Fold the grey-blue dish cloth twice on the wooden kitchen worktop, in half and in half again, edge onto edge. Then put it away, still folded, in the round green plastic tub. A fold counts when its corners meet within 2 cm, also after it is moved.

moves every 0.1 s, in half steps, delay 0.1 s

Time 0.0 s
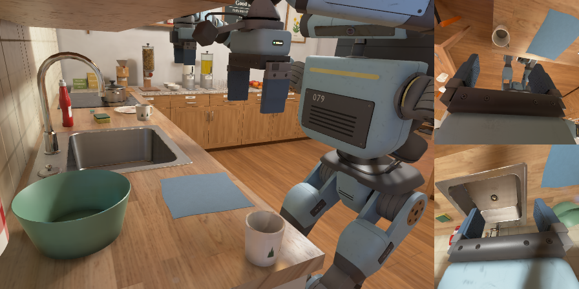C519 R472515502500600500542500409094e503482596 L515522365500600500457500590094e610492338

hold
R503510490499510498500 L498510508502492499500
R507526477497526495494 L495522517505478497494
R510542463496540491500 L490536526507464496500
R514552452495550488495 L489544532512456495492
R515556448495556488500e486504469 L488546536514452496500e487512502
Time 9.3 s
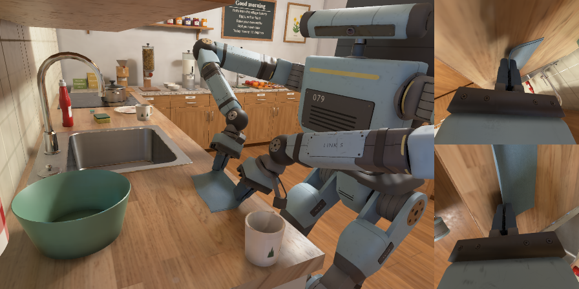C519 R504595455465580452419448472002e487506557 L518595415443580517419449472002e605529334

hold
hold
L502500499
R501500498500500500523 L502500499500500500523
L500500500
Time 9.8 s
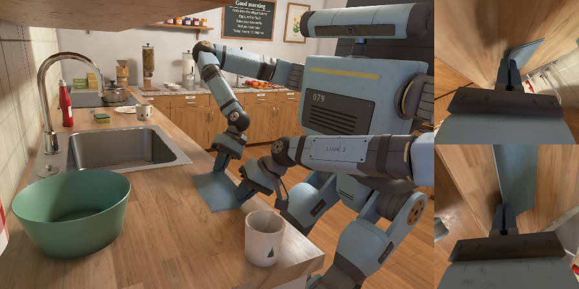C519 R504595455465580452419448472002e487506557 L518595416443580517419448472002e605529334

hold
hold
hold
hold
R515480513 L519480499e521514492
R526456526 L535456500498502499504e540522482
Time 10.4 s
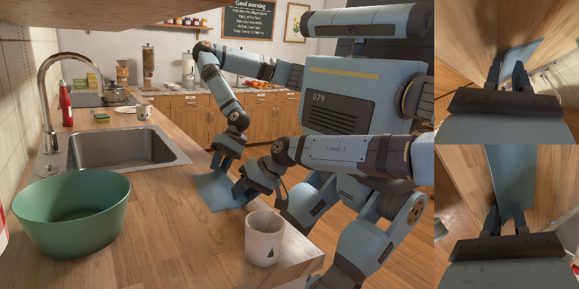C519 R505593456465580452419448472025e487505558 L519593416443580517419448472025e607530333

R525436536 L532444505495512496500e531518488
R516428544 L519446514490526493512e507490496
R503428549e523442565 L499456527484540489500
R494428550e527444572 L483462537479548488508
R490428551e532448578 L481464538477552487500
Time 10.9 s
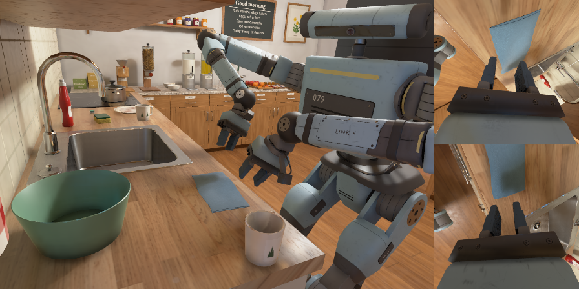C519 R508574469465580452419448472025e492491574 L523580421454586521412453502045e605525333

R490432551e535456581 L481466536479554486509
R489446553e535472581 L482478532479552486500
R490462557500500500500 L483490529477552487509
R487474559e525524588 L487498525477554487500
R487480561e524536590 L488502521479554488508
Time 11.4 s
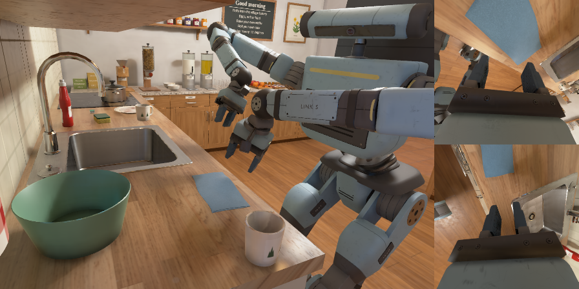C519 R506560484465580451419448472025e501487598 L518575429477596519422471555063e590516343

R487482561 L488504521477552485500
R489482559e536532583 L488504521477552485508
R490484557e538538579 L488502519479550488500
R491486552e534542570 L489502518482544489505
R492486543 L490502514484536491500
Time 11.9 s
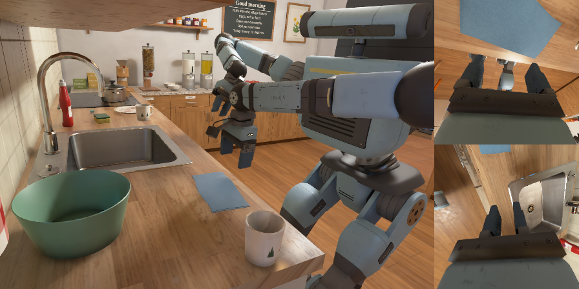C519 R503556500465580451419448472025e511497620 L515576435496600505455493589084e577513354

R493490533 L493502510487530494500
R495494517 L496500505493516496500
R498498506 L500500500499504498500
hold
hold
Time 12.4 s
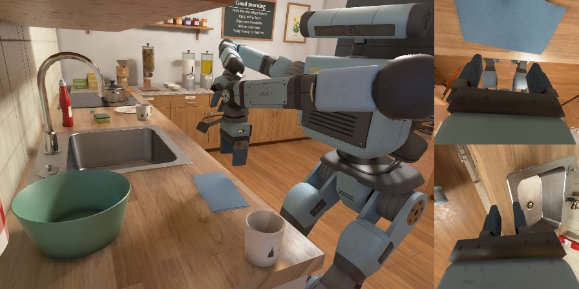C519 R501554505465580451419448472025e515500626 L514576436500600500468500595084e574512358

L502522501
L506546500
L509560498
L509564498500502500500
L506560500
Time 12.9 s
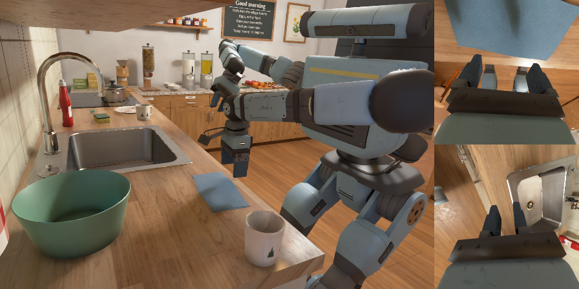C519 R501554505465580452419448472025e515500626 L516588436500600500468500595084e573519358

L502552501e495520505
L500540500e498514501
L500528500
L501516498
hold
